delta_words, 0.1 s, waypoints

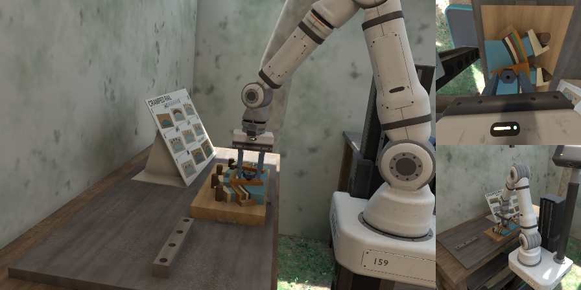R 114 338 1015, -1 100 0, -100 -1 7, 43. Base. Camera 457, 2 25 97, 100 -7 0

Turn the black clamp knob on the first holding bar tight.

R near 1 ccw 25 B500500500
